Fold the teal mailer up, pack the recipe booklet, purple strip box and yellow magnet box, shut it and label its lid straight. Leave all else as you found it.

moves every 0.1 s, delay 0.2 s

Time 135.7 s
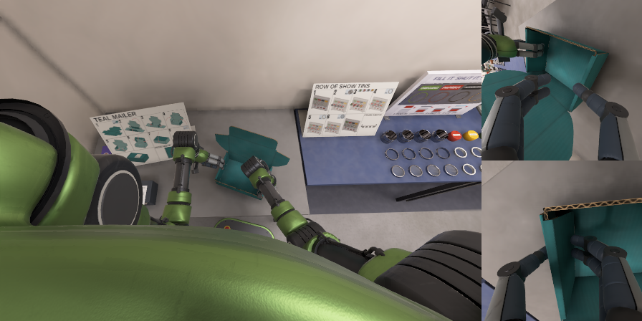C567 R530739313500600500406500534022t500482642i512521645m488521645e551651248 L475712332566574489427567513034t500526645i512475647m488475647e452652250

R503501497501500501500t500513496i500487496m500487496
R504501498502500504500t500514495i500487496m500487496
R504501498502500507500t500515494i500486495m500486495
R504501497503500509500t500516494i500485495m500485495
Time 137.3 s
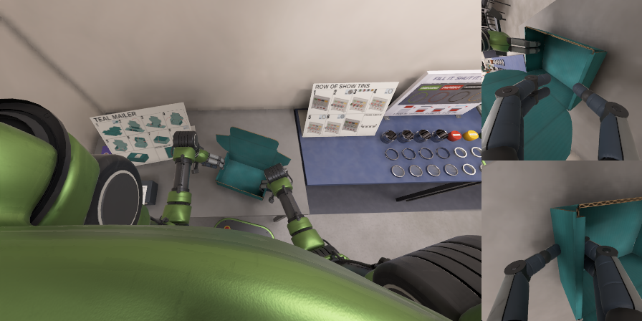C567 R534740312468594511412466532003t500491641i512512645m488512645e559653233 L475712332566574489427567513034t500526645i512475647m488475647e451652250

R499500499497500490500
R499501500496500487500
R499501499495500486500
R499502499495500486500
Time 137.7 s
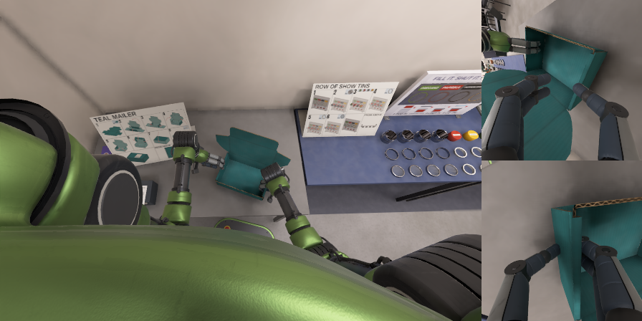C567 R533740312475596509409473532003t500491641i512511645m488511645e558653235 L475712332566574489427567513034t500526645i512475647m488475647e451652250

R499503499495500486500
R499505499495500486500t500520490m500479489
R499508499495500487500
R500512499495500489500
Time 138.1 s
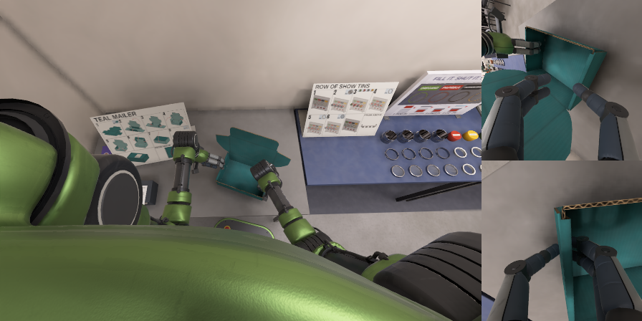C567 R533740312491600504406490534003t500490642i512510645m488510644e556653242 L475712332566574489427567513034t500526645i512475647m488475647e452652250

R500514499496500490500t500523487m500481491
R501514498497500493500
hold
hold
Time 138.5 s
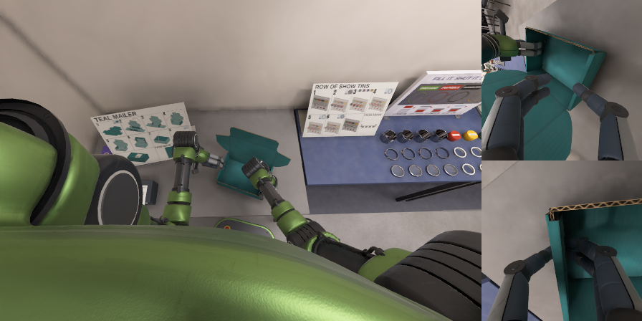C567 R533741313505600499406505534003t500489642i512509644m488509643e551652250 L476712332566574489427567513034t500526645i512475647m488475647e452652251

hold
R501500501500500500500
hold
hold
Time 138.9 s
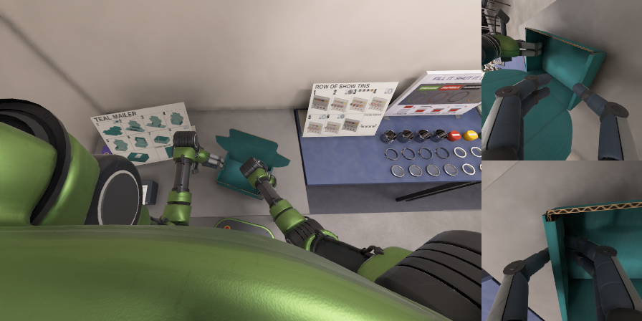C567 R533741313507600499406507534003t500489642i512509643m488509643e550651251 L476712332566574489427567513034t500526645i512475647m488475647e452652251

hold
hold
hold
R500499499
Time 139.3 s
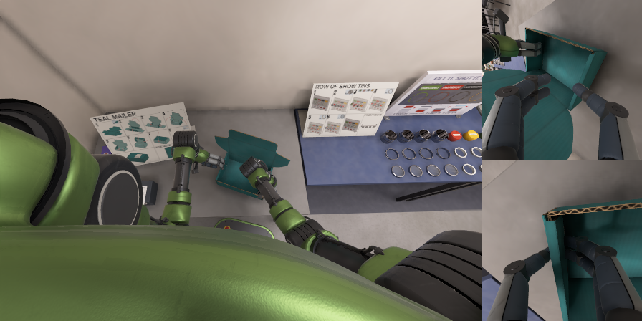C567 R533740313507600499406507534003t500489642i512509644m488509644e550651250 L475712332566574489427567513034t500526645i512475647m488475647e452652250

hold
hold
hold
Rt500520489i500484492m500484492 L490489503501499502500t500503500i500497500m500497500
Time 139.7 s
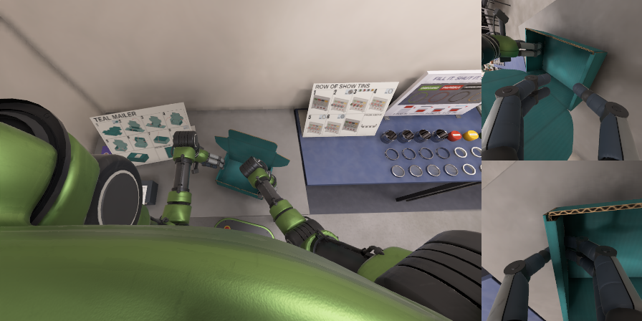C567 R533740313507600499406507534003t500489642i512510644m488510644e550651250 L475712332566574488427567513034t500526645i512475647m488475647e452652250

Rt500509496i500493497m500493497 L478478508501499504500t500511500i500489500m500489500
Rt500499500i500501500m500501500 L463466514502498506500t500519500i500480500m500481500
Rt500498500i500502500m500502500 L452460517502498507500t500525500i500475500m500475500
Rt500497500i500503500m500503500 L441461516502497508500t500527500i500472500m500473500
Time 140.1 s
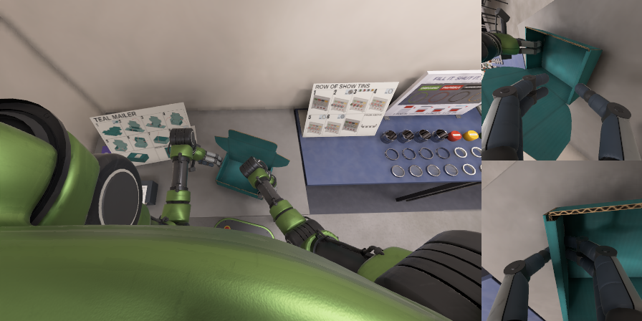C567 R533740313507600499406507534005t500489642i512510644m488510644e550651250 L471708334564576490425565513045t500532645i512470647m488469647e452652250

R501500499501500500500t500497500i500503500m500503500 L432466512502497508500t500527500i500476500m500473499
R502496497503500502500t500487501i500514501m500514501 L427472507503497509500t500521500i500476499m500480500
R503491495507500505500t500487502i500515502m500514502 L424477503503497509500m500486499
R502482494511500507500i500512502 L422483498503497509500t500507499m500492499
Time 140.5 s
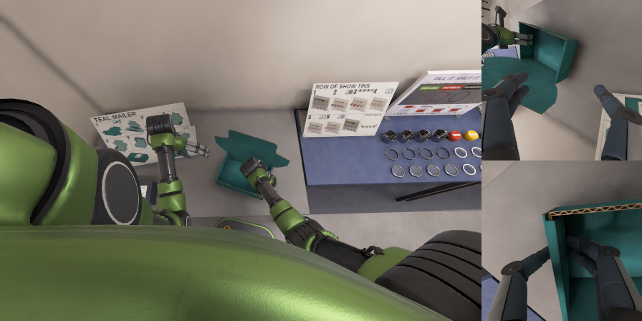C567 R533740313507600499406506534012t500485643i512514645m488514644e550651249 L449695339557582494419558512109t500564646i512438647m488438647e452653256

R502474495513500508500t500495502 L421487494502497509500t500504500
R502469497514500510500t500497501 L421492490502497510500m500498500
R502469498515501511500 L421495487502497510500
R502471498516501512500m500501500 L422500484503497510500
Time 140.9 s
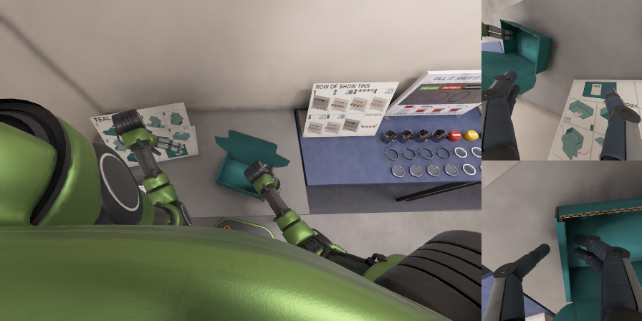C567 R533733312498599512406494534037t500472645i512527647m488526646e556653240 L422689339549587499413549510126t500575645i512426646m488427646e450653263

R501474498515502511500 L422504481503497510500
R501482498510501508500 L424508477503497510500
R501491498505501504500 L425512474503497510500
L427518472503497511500
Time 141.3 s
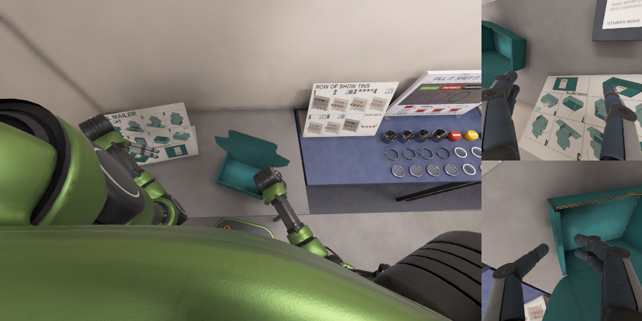C567 R533723312485594529409475532039t500471645i512527647m488527646e563652226 L394689334539592504408539508126t500576646i512426646m488426647e445652268

L429524471503497511500
L432530469503496511500
L436535468503496511500
L440541467503496511500
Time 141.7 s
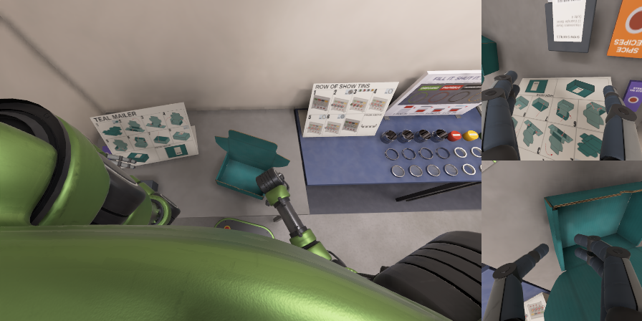C567 R534722312483593532409473532039t500471645i512527647m488527646e564652223 L368696325529595509404528506126t500575646i512426646m488426647e440652269

L445547467503496512500
L454554468503496511500
L464557470503497510500
L474554475502497509500
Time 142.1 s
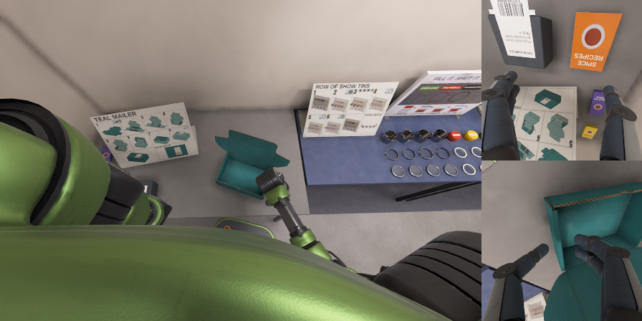C567 R534722312483593532409473532039t500471645i512527647m488527646e564652223 L347711314517598513401516502126t500575646i512426646m488426647e434651269

L482545480502498507500
L490528487501499505500
hold
hold
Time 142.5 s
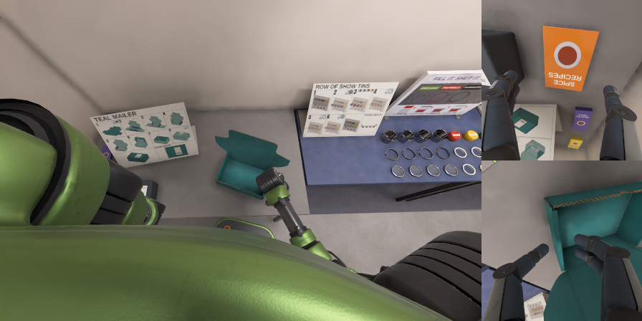C567 R534722312483593532409473532039t500471645i512527647m488527646e565652223 L337729305508598516400508499126t500575646i512426646m488426647e429650269

hold
hold
hold
hold
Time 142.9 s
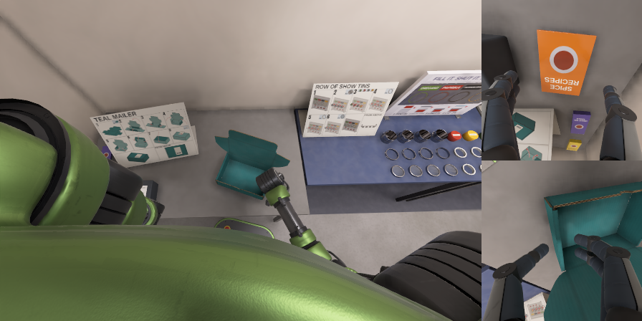C567 R534722312483593532409473532039t500471645i512527647m488527646e564652223 L336731304506598516400506499126t500575646i512426646m488426647e429650268

R500499498
R501498497
hold
R501499498
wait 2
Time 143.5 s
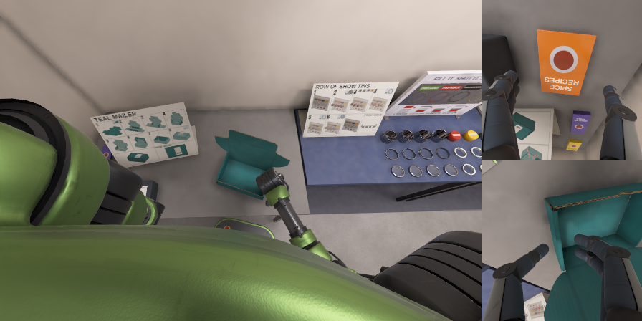C567 R534722311483593532409473532039t500471645i512527647m488527646e565652223 L337731304506598516400506499126t500575646i512426646m488426647e429650268

L502510500495500502500
L503520500489500504500
L503527500487500505500
L502528500488500505500
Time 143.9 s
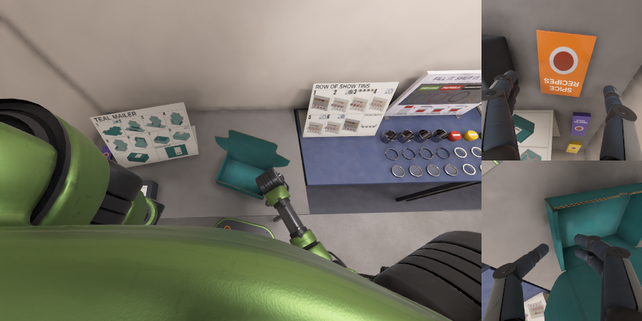C567 R534722311483593532409473532039t500471645i512527647m488527646e565652223 L337733305505599513400505499126t500575646i512426646m488426647e429650269

L502526500
L502524499
L501515499
hold
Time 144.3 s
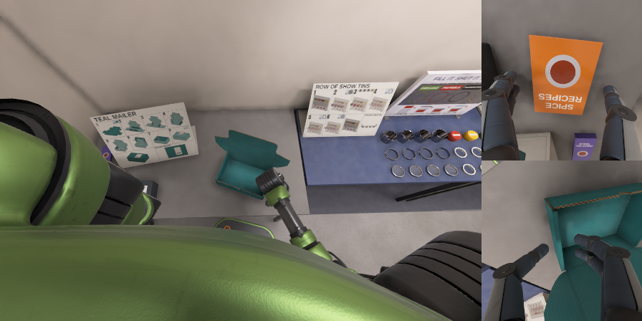C567 R534722311483593531409473532039t500471645i512527647m488527646e565652222 L337743304500600500400500499126t500575646i512426646m488426647e426648272

hold
hold
Lt500495500i500505500m500504500
Lt500488500i500513500m500512500
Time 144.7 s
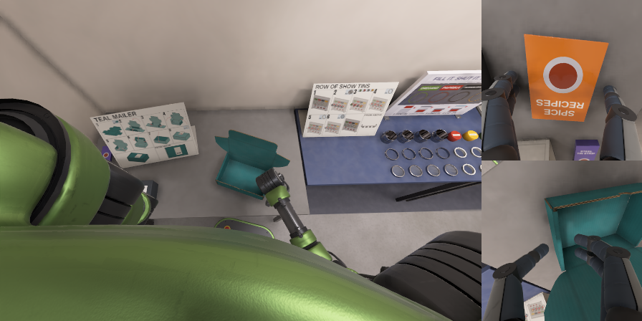C567 R534722311483593532409473532039t500471645i512527647m488527646e565652223 L337746304500600500400500499126t500576646i512426646m488426647e423648273

Lt500488500m500512500
Lt500489500i500512500m500512500
Lt500489500i500513500m500512500
Lt500489500i500513500m500512500
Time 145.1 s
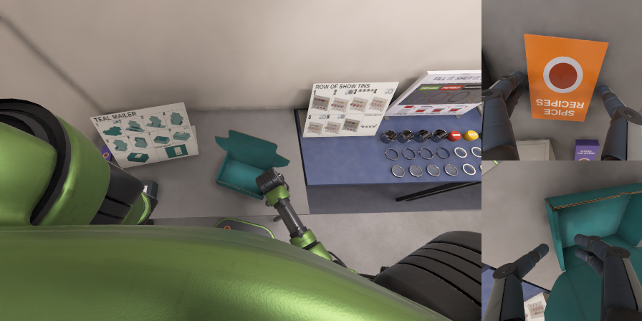C567 R534722311483593532409473532039t500471645i512527647m488527646e565652223 L337746304500600500400500499111t500565646i512437646m488436647e423648273

Lt500490499i500506500m500506500
Lt500502500i500501501m500501501
Lt500495501i500506501m500505501
Lt500488501i500513501m500511501
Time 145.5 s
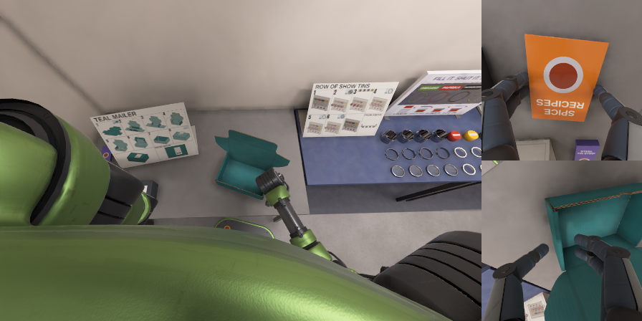C567 R533722311483593532409473532039t500471645i512527647m488527646e565652223 L337746304500600500400500499096t500557645i512444646m488444646e423648273

Lt500481501i500516501m500515501
hold
Li500516501m500515501
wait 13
R513498502502504504500 L501486499501500500500
R526496504504507508500 L500472499503500500500
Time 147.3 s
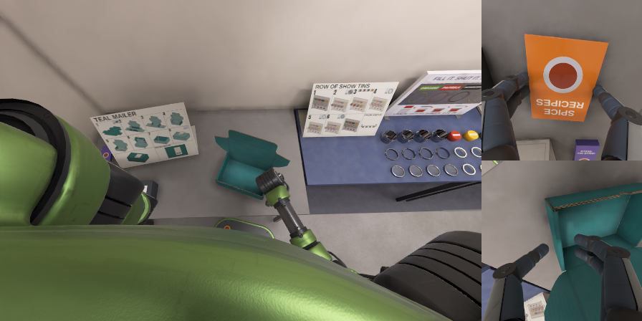C567 R533722311483593532409473532039t500471645i512527647m488527646e565652223 L337746304501600500400501499095t500556645i512445646m488444646e423647273

R531496505504509509500 L500459499509500498500
R529496503504508508500 L504453499514501496500
R526497504503508507500 L511444503513502496500
R525497503503508507500 L519436510509503497500
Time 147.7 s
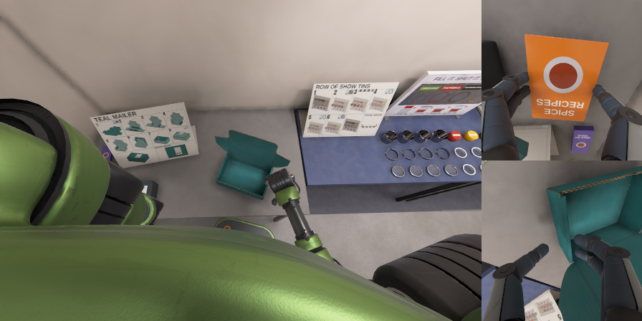C567 R541721313478591536415464538039t500471645i512527647m488527646e565651218 L338736304502600506400502499095t500557645i512445646m488445647e428649271

R526496505503508507500 L527430516505503499500
R527496505504508507500 L535429519502503499500
R528497505504508508500 L544432520501503500500
R528497504504508508500 L552437521501504500500
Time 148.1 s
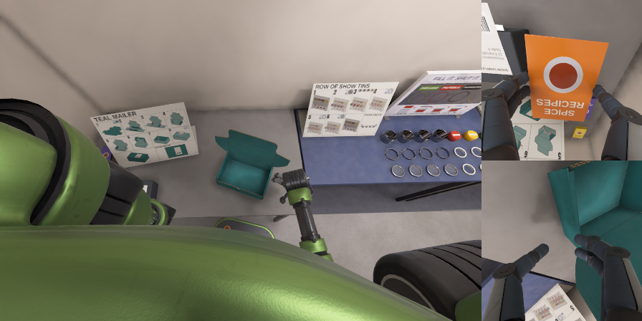C567 R550719315474587542422455544039t500471645i512527647m488527646e562651215 L344714309505598517400505502095t500557645i512445646m488445647e437652267

R526496504503508507500 L559443522501504500500
R525496503503508507500 L563449523501505500500
R524496504503508506500 L568455523501505499500
R524497504503507506500 L571462523502504499500
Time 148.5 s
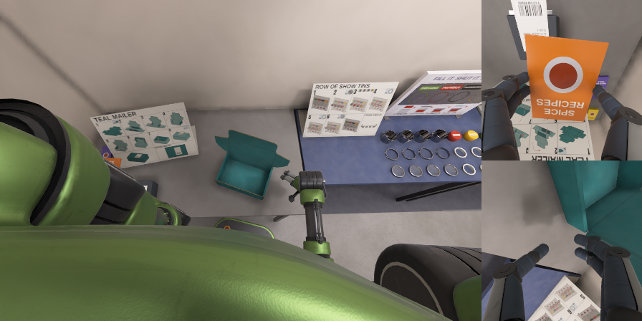C567 R559718317470583548432446550039t500471645i512527647m488527646e558651214 L362692316505598518400504507095t500557645i512445646m488445647e448653262

R524497504503507507500 L575468523502504499500
R525497504503508508500 L577474523501504500500
R526497504503508508500 L579480521501504500500
R527496504503508507500 L581485519501504500500
